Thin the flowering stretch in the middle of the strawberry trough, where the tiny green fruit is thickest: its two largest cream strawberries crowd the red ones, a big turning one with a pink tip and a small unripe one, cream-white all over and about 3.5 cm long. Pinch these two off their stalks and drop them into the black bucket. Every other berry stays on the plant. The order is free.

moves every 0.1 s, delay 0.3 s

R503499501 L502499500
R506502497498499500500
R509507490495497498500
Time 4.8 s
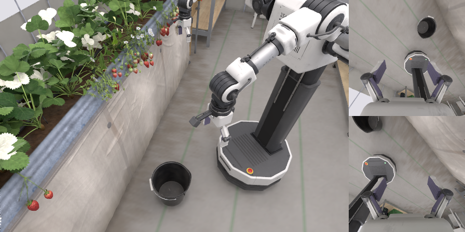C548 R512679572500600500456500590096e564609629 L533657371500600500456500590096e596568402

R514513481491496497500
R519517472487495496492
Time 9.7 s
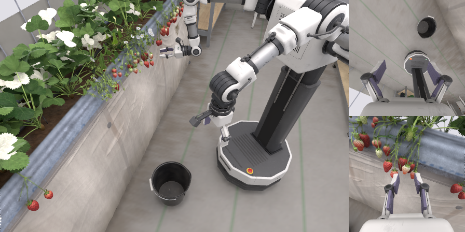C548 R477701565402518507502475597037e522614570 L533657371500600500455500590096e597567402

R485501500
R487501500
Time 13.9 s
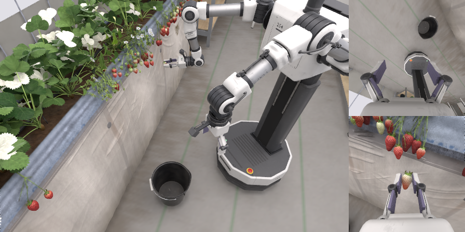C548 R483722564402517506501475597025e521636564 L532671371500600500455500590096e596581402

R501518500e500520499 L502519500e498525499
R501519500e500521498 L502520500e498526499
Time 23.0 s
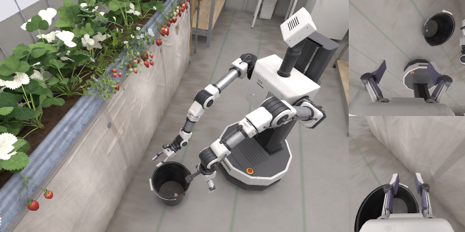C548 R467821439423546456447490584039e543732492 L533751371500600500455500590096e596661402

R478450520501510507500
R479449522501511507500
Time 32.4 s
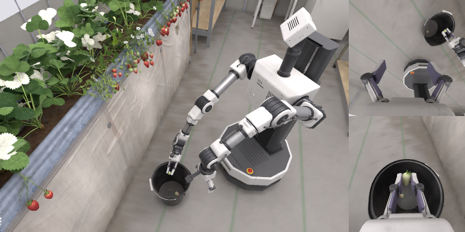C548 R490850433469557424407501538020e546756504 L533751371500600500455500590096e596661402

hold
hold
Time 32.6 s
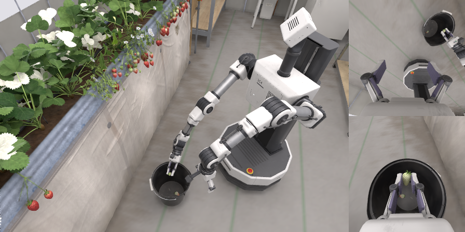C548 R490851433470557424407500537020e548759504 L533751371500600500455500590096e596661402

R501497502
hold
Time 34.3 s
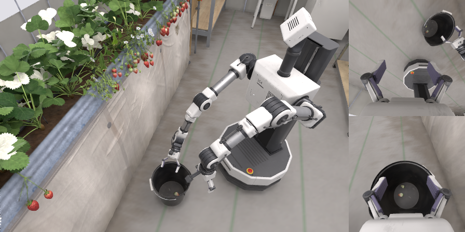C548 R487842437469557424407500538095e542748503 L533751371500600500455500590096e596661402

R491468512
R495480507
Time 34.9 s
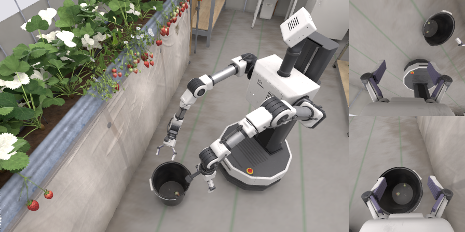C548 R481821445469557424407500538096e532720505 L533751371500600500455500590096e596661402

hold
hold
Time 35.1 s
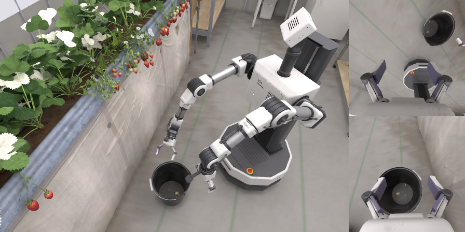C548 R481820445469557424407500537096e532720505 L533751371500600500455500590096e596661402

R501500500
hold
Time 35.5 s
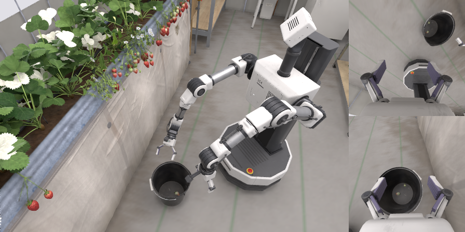C548 R481820445469557424407500537096e532720505 L533751371500600500455500590096e596661402

hold
hold
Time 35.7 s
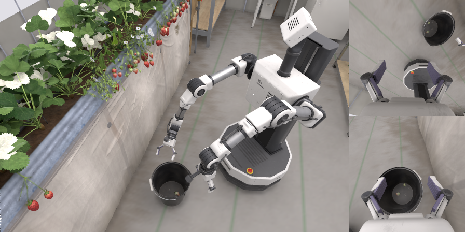C548 R481821445469557424407500537096e532720505 L533751371500600500455500590096e596661402

hold
hold
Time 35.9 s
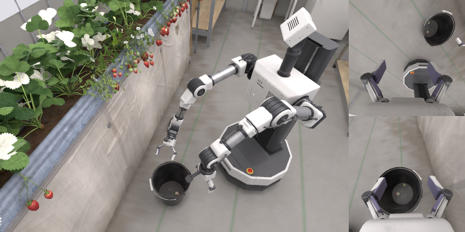C548 R481821445469557424407500537096e532720505 L533751371500600500455500590096e596661402

hold
hold
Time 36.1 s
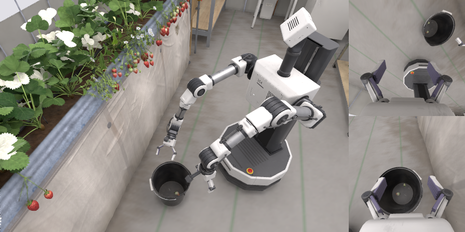C548 R481821445469557424407500537096e532720505 L533751371500600500455500590096e596661402

hold
hold
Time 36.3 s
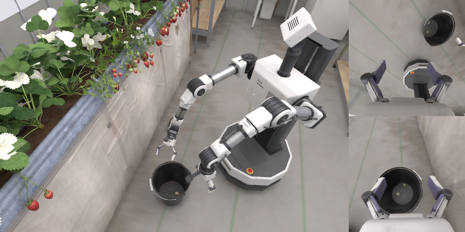C548 R481821445469557424407500537096e532720505 L533751371500600500455500590096e596661402

hold
hold
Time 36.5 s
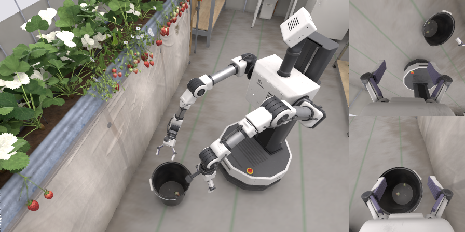C548 R481821445469557424407500537096e532720505 L533751371500600500455500590096e596661402

done
